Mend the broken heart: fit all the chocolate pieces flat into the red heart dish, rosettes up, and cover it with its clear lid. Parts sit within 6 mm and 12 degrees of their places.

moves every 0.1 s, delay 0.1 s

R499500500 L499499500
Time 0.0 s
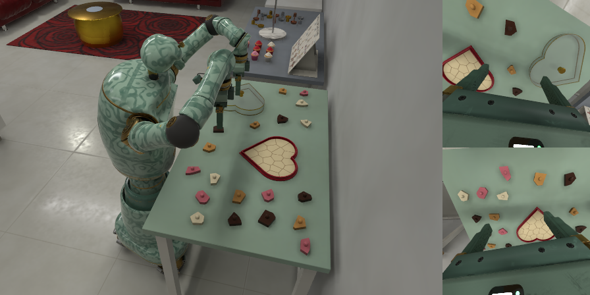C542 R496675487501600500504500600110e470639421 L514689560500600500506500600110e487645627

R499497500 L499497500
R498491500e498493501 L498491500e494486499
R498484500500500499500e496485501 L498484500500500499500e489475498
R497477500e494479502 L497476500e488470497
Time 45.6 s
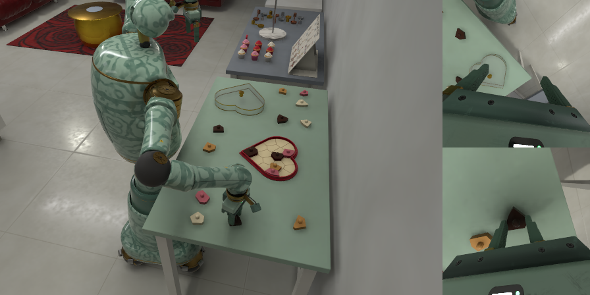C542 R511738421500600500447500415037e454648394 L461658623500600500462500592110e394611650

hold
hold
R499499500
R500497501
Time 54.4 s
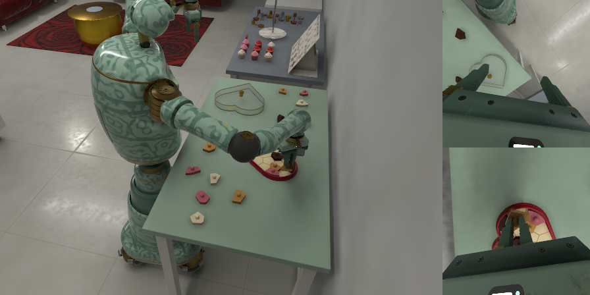C542 R564725481500600500405500467013e514657426 L461658623500600500462500592110e394611650

R496499559500507500500
R497499556500507500500
R497501551500507500500
R497508538501505499500
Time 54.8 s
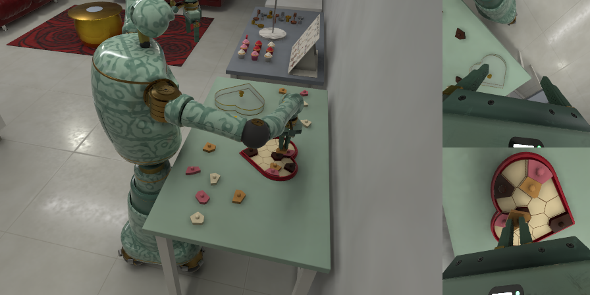C542 R562725506500600499402500478013e523658443 L461658623500600500462500592110e394611650

R498514523501503499500
R499510510
hold
hold
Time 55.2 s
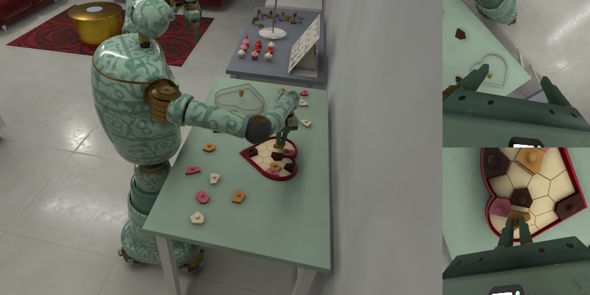C542 R561729515500600500402500482013e525662452 L461658623500600500462500592110e394611650

hold
hold
hold
R499500499
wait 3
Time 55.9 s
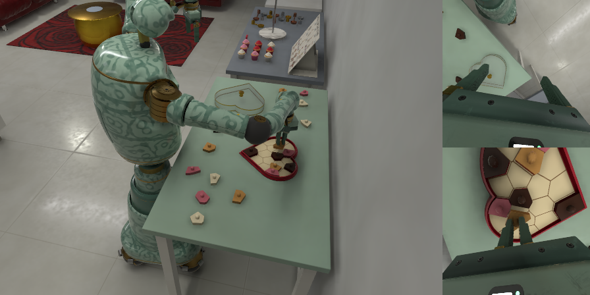C542 R561729514500600500402500482013e525662452 L461658623500600500462500592110e394611650

R498503500
R497506500
R498510500
R499512500
R500512498
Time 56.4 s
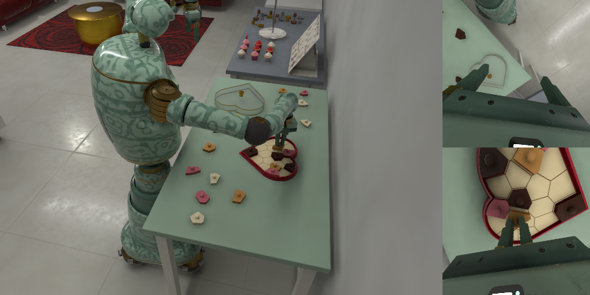C542 R560732514500600500402500482013e525663452 L461658623500600500462500592110e394611650

R501510496
R501507497
R500504498500501500511
hold
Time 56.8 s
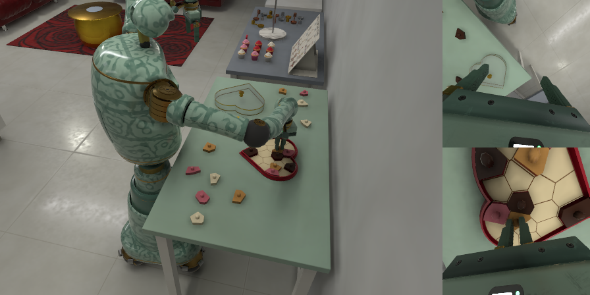C542 R561736514500600500402500482013e525666452 L461658623500600500462500592110e394611650

R500500500
hold
R500498500
R500489500
R499480500
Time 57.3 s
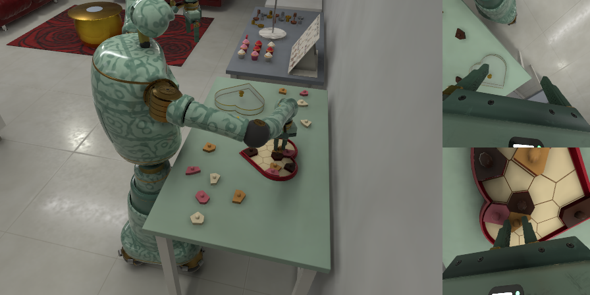C542 R561737514500600500402500483024e525666452 L461658623500600500462500592110e394611650

R499480500
R499483500
R500478500
R500471500
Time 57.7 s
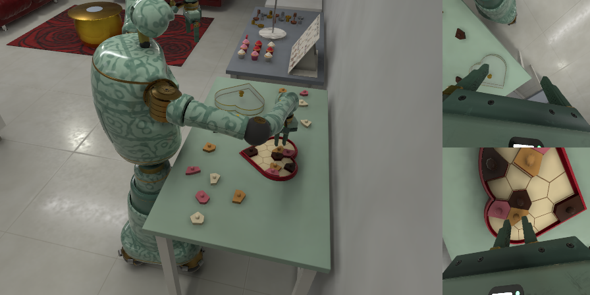C542 R561729514500600500402500482024e525662451 L461658623500600500462500592110e394611650

R500475500499500501500
R500484500
R500492500
hold
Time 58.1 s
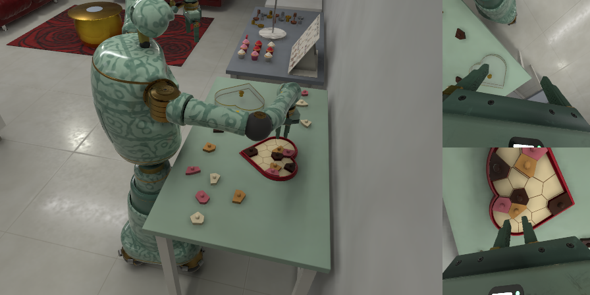C542 R561719514500600499402500482024e526657451 L461658623500600500462500592110e394611650

hold
hold
B501501501
B504504504
B507508508
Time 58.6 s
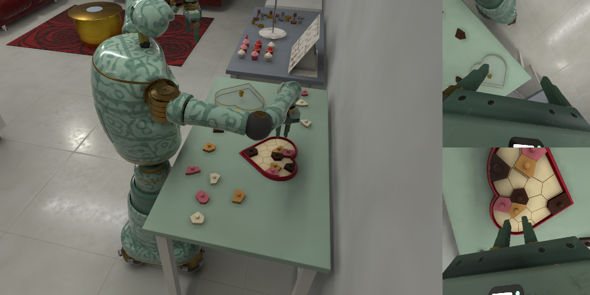C542 R561718514500600499402499482024e526656451 L461658623500600500462500592110e394611650

B511512511
B515516515
B518520518
B521523521
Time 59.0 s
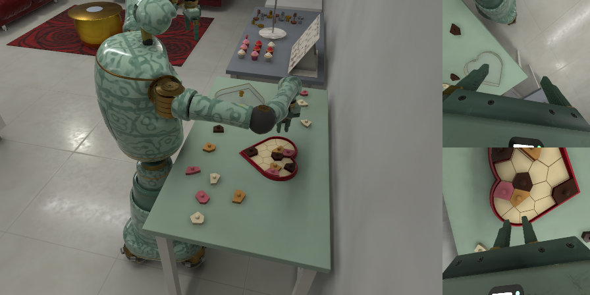C542 R563718525500600499402500479024e530656461 L460658631500600500459500591110e392611656

B523525523
B525527525
B526529526
B527530526
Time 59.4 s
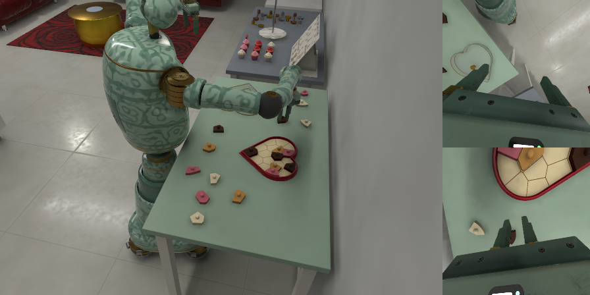C542 R567719549500600499404499473024e539656483 L457658647500600500452500588110e388611668

B526530526
B526529526
B525527525
B523525523
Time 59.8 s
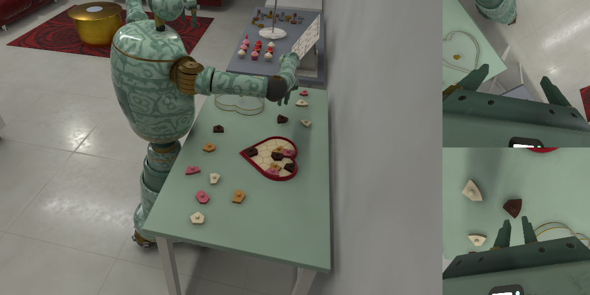C542 R570719577500600499406499465024e547656509 L452658667500600500446500584110e382611682

B520523520
B518520518
B515516515
B511512511
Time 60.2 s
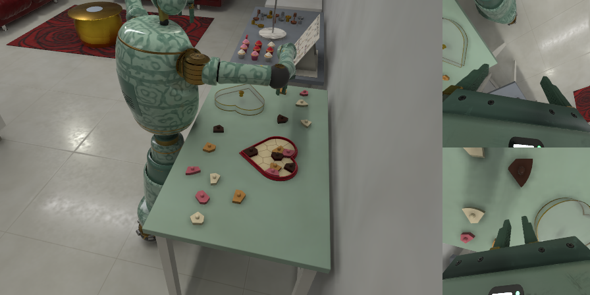C542 R570719600500600499409499459024e551656530 L447659682500600500441500580110e376611692

R500500498501500500500 B507508507
hold
hold
hold
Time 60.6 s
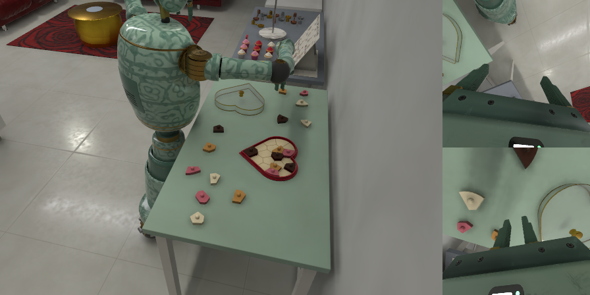C542 R570719608500600500410500457024e553657537 L445659687500600500439500579110e374611696

hold
hold
hold
hold
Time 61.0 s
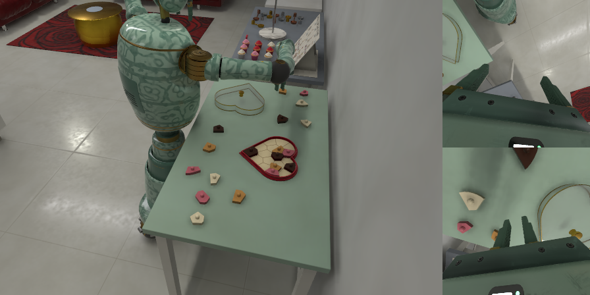C542 R570719608500600500410500457024e553657537 L445658687500600500439500579110e374611696

R504501494500499500500
R509503487500498500514
R516506475500495500500
R523508464500493500500
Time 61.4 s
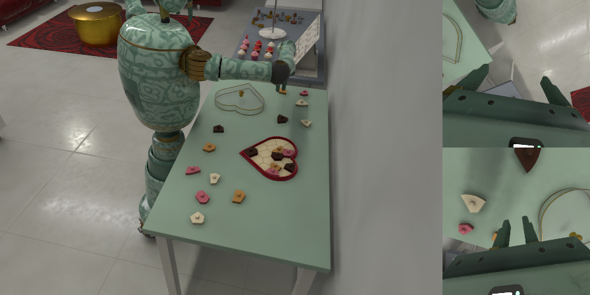C542 R572719605500600500410500456038e553657535 L445658687500600500439500579110e374611696

R528509457500492500500
R530510455500492500500
R531510454500492500500
R531510454500492500500
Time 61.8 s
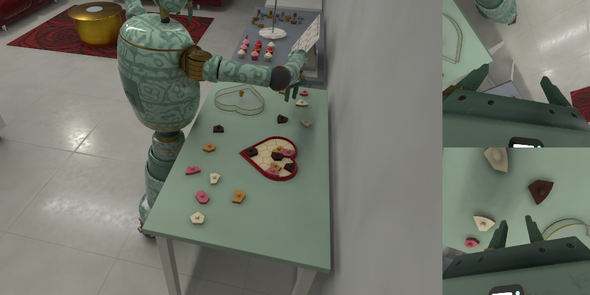C542 R584723588500600500416500446038e551657524 L445658687500600500439500579110e374611696

R529510456500492500500
R527510460500493499500
R520508471500495499500
R512506483500496500500
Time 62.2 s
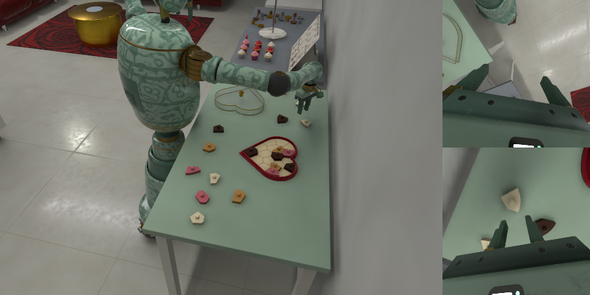C542 R597728570499600500423500436038e550658517 L445658687500600500439500579110e374611696

R505504492
hold
hold
hold
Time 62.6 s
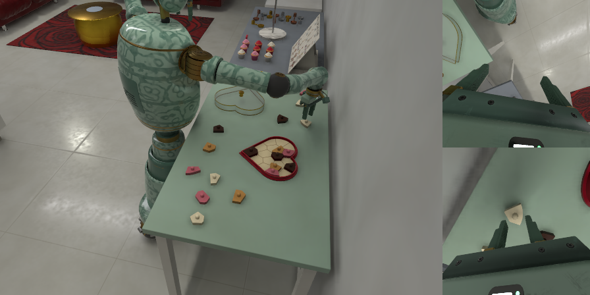C542 R600730565499600500425499434038e549659516 L445658687500600500439500579110e374611696

hold
R501507501
R501515501
R501518501
R500516501500500499500
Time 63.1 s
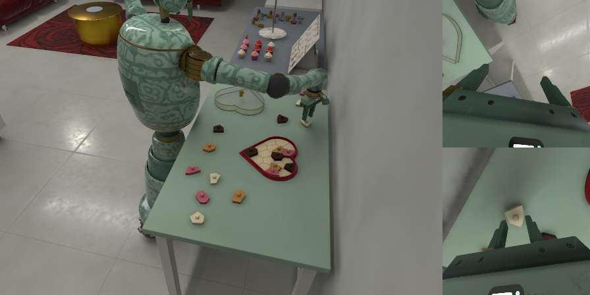C542 R601733565499600500425499434038e549661517 L445658687500600500439500579110e374611696

R500509500
R499503500500500499462
hold
hold
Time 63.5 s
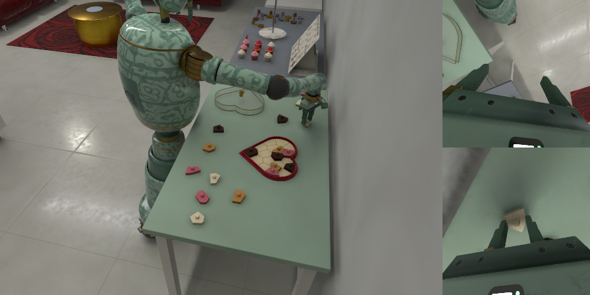C542 R601738566500600500425500434036e549663518 L445658687500600500439500579110e374611695

hold
R500497498
R497484493500497500500
R493471485500492500500
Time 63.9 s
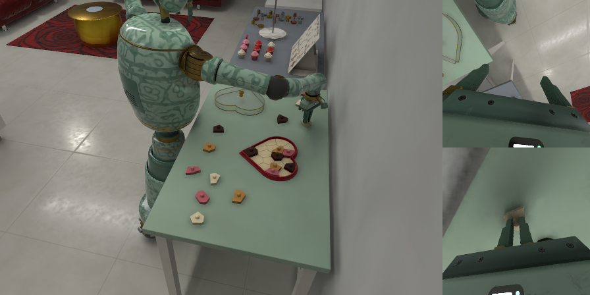C542 R601738565500600500425500434013e549663518 L446658687500600500439500579110e374611695

R486469471500485501500
R479475459500479501500
R475486451500475501500
R474495447500473501500
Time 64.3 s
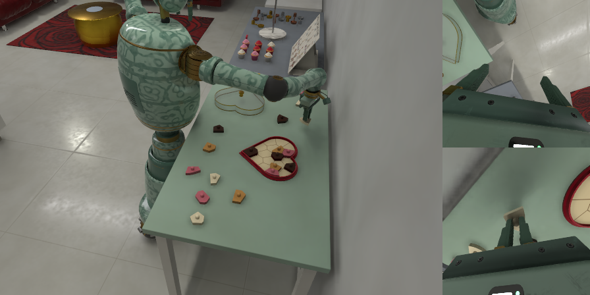C542 R596726554501600500440501420013e545656504 L445658687500600500439500579110e374611696

R474500446500473502500
R474501446500472501500
R474500446500472501500
R474500446500473501500
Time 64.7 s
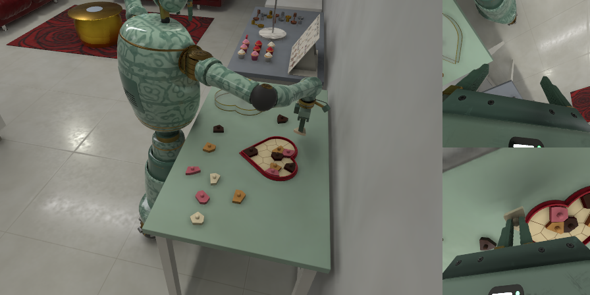C542 R585725531501600500477500403013e531653484 L446658687500600500439500579110e374611696

R474500447500473501500e461495469
R474500447500472501500e459496473
R475499447501472500500
R475499447501473500500
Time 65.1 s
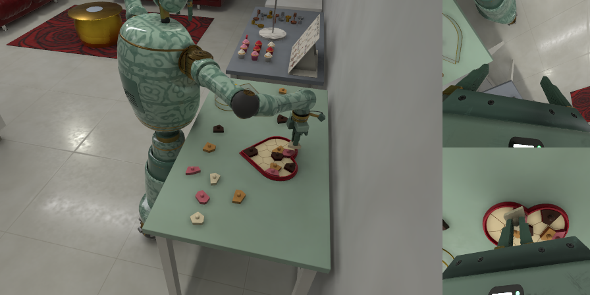C542 R575725508501600500518500402013e514651471 L445658687500600500439500579110e374611696

R476500449500474500500
R478501454499476500500
R484508466500483500500e481498494
R490514479500489501500e490503497
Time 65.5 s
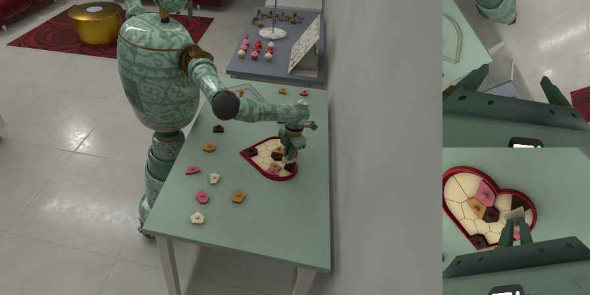C542 R565725486501600501554500416013e499647464 L445658687500600500439500579110e374611696

R495510490
R499503497
hold
hold
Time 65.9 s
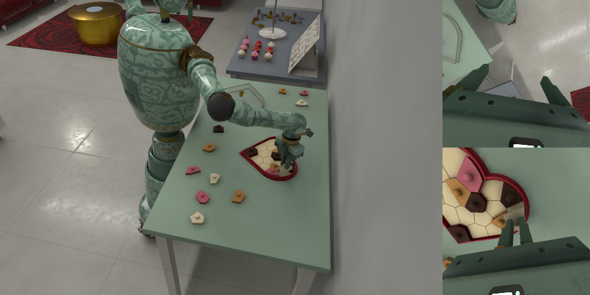C542 R563729480500600501562501421013e497648463 L446658687500600500439500579110e374611696

hold
R501504500500498500500
R502508500500496500500
R502511500
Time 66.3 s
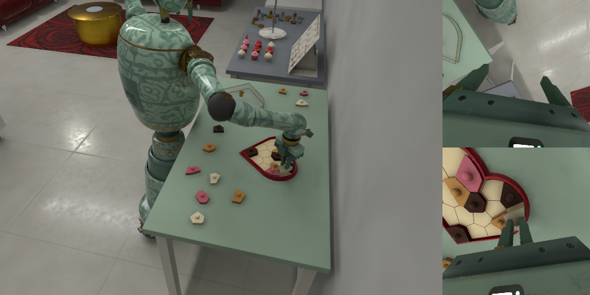C542 R563730480500600501563501423013e497648464 L445658687500600500439500579110e374611695

R501512499
R500512499500500499500
R500511499
R500507499
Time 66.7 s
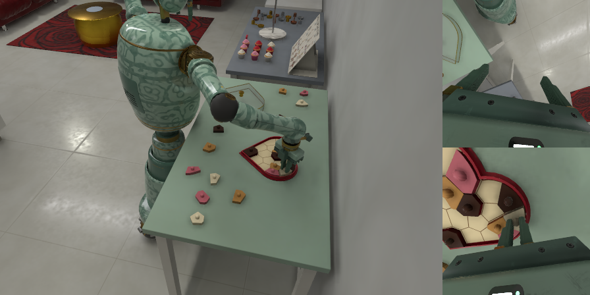C542 R563736480500600501565500424013e499649464 L445658687500600500439500579110e374611695

R500503499500500500510
hold
hold
hold
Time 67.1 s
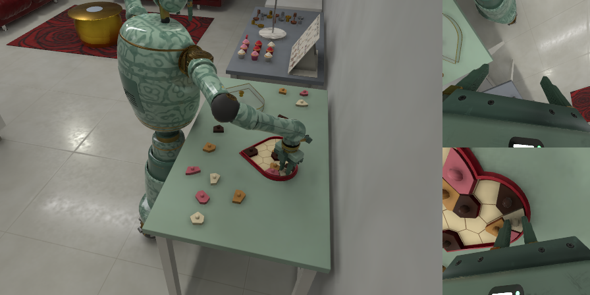C542 R563737480500600501565500424023e500649464 L446658687500600500439500579110e374611696

R499498500
R499489500
R500480500
R499481501
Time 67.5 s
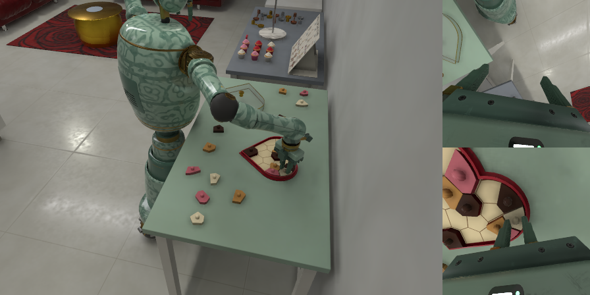C542 R563734480500600501565500424023e499649464 L446658687500600500439500579110e374611696

R497484502e493498498
R495478503e489496497
R493470505e487492497
R494474504e490492498
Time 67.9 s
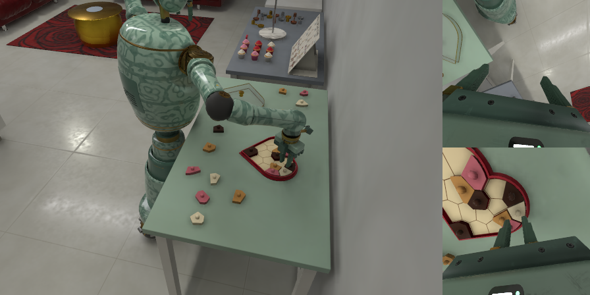C542 R562725481501600500565500424023e496647463 L446658687500600500439500579110e374611696

R496484503
R498493501
hold
hold
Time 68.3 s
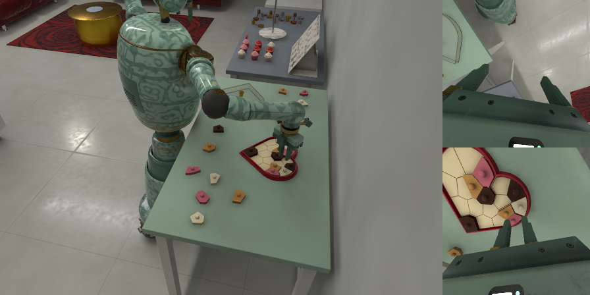C542 R560719482500600500565500424023e492644462 L445658687500600500439500579110e374611696

hold
B502501502
B508505507
B515510513
R501499503499500500500 B521514519
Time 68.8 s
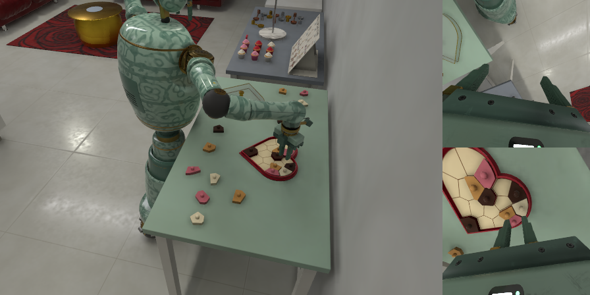C542 R561719484500600501565500424023e494644465 L445658688500600501438500578110e373611697

B525517523
R500499501 B527519525
B526518525
B523515521
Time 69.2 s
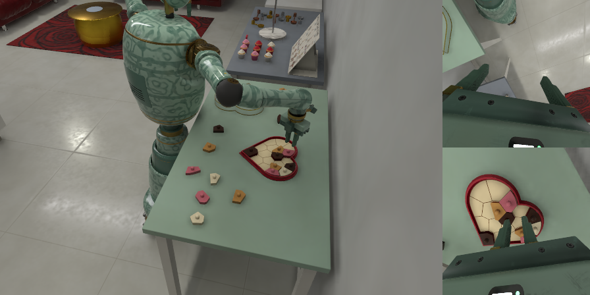C542 R571719505500600500570500429023e505644481 L441658701500600500433500574110e369611705

B518511516
B510507509
hold
hold
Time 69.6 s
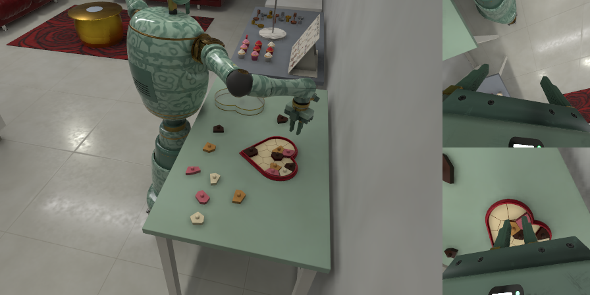C542 R577719522500600500573500432023e512644494 L438659711500600500430500571110e366611710

hold
hold
hold
hold
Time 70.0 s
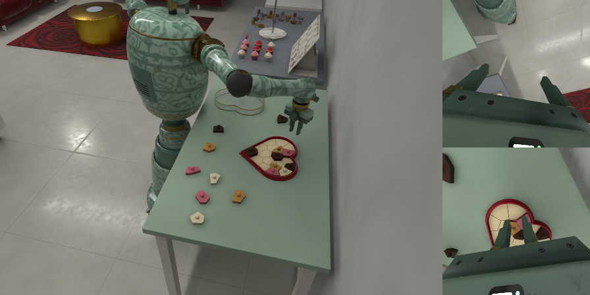C542 R577719521500600500573500432023e512644494 L438658711500600500430500571110e366611711

hold
hold
hold
hold
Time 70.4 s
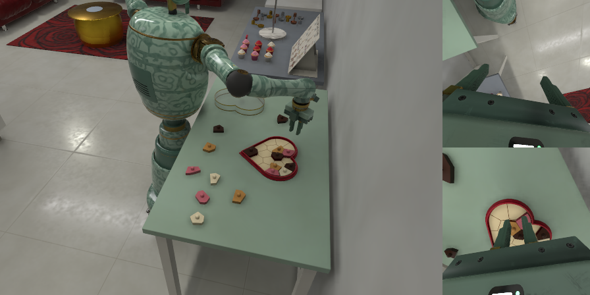C542 R577719521500600500573500432023e512644494 L438658711500600500430500571110e366611711

R500500507
R501501516500500500514
R502503532
R503504545500501500500
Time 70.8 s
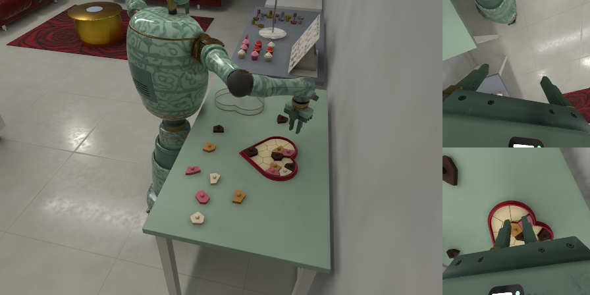C542 R577719524500600500573500432025e514644494 L438658710500600500430500571110e366611711

R503504553
R503504556500501500500
R504504557500501500500
R504505558500501500500
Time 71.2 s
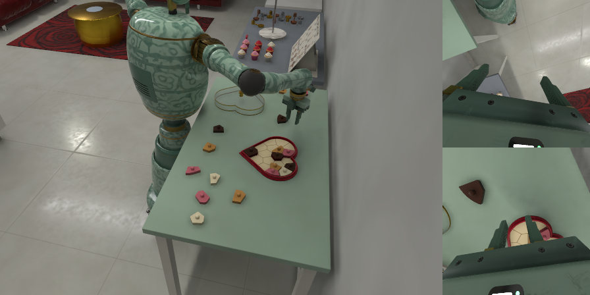C542 R578721546500600500573499431037e525646500 L438658711500600500430500571110e366611711

R504505558500501500500
R504504558
R503504557500501500500
R503505557
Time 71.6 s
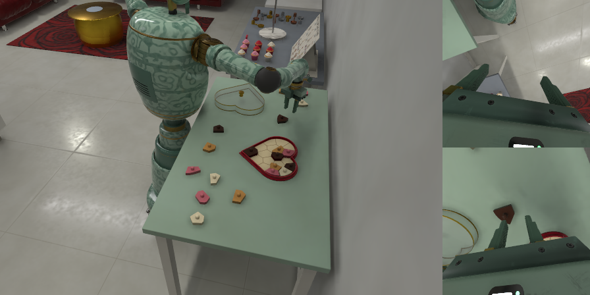C542 R580723571500600499571500430037e541651512 L438658711500600500430500571110e366611711

R504505557501501499500
R504505558e528506545
R504504558500501499500e525504547
R505503557500501499500e521507549
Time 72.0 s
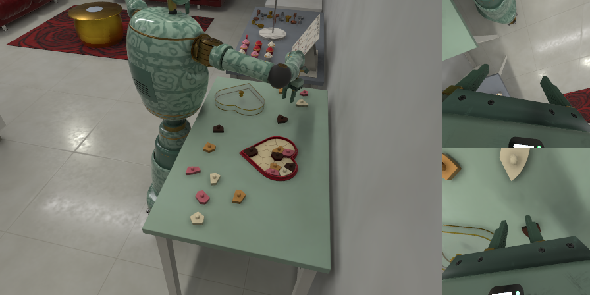C542 R580726596500600500570500429037e554656530 L438658711500600500430500571110e366611711

R503505557
R503505557
R504504554501501499500
R504503550
